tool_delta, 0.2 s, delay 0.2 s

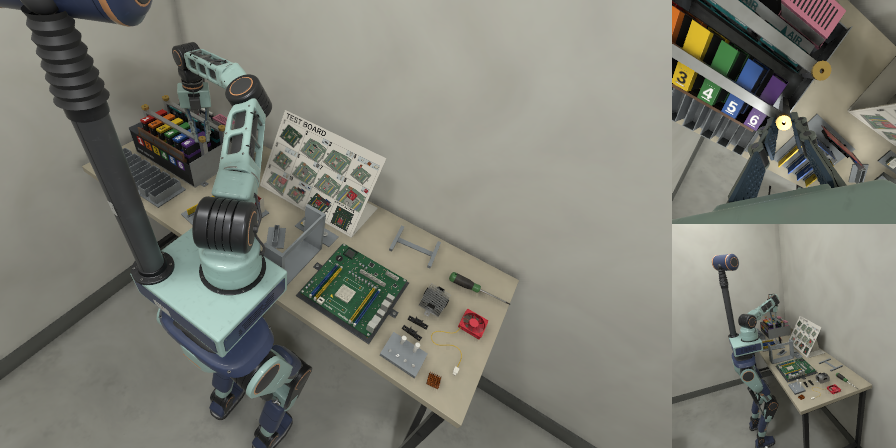R -390 821 1140, 0 100 -1, 97 0 26, 24. Base. Camera 1009, 8 73 68, 99 -11 0

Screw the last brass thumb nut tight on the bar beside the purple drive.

R501501499499501554491 B500500500
